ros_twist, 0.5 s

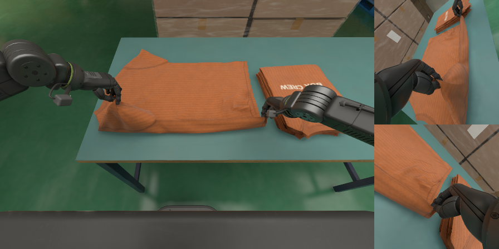R 450 -282 68, -5 1 -100, 100 0 -5, 0, tips 12 45 100, 18 46 105, 4 47 106, -10 40 102, -23 42 92. L 439 221 167, 0 0 -100, -65 76 0, 0, tips 10 -44 100, 19 -46 105, 2 -49 106, -11 -41 102, -23 -42 92. Base. Head 0 58. Camera 122 0 546, 53 0 -85, 0 -100 0

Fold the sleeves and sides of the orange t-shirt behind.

right_twist: {linear: {x: 0.038, y: 0.001, z: 0.002}, angular: {x: 0.00, y: 0.10, z: 0.00}}
right_gripper: {position: 0.000}
right_thumb: {thumb_x: 0.000, thumb_y: 0.000, thumb_z: 0.000}
right_index: {index_x: 0.000, index_y: 0.000, index_z: 0.000}
right_middle: {middle_x: 0.000, middle_y: 0.000, middle_z: 0.000}
right_ring: {ring_x: 0.000, ring_y: 0.000, ring_z: 0.000}
right_little: {little_x: 0.000, little_y: 0.000, little_z: 0.000}
left_twist: {linear: {x: 0.102, y: -0.004, z: -0.004}, angular: {x: 0.00, y: 0.00, z: 0.05}}
left_gripper: {position: 0.000}
left_thumb: {thumb_x: 0.000, thumb_y: 0.000, thumb_z: 0.000}
left_index: {index_x: 0.000, index_y: 0.000, index_z: 0.000}
left_middle: {middle_x: 0.000, middle_y: 0.000, middle_z: 0.000}
left_ring: {ring_x: 0.000, ring_y: 0.000, ring_z: 0.000}
left_little: {little_x: 0.000, little_y: 0.000, little_z: 0.000}
cmd_vel: {linear: {x: 0.000, y: 0.000}, angular: {z: 0.000}}
head: {pan: 0.00, tilt: 0.00}
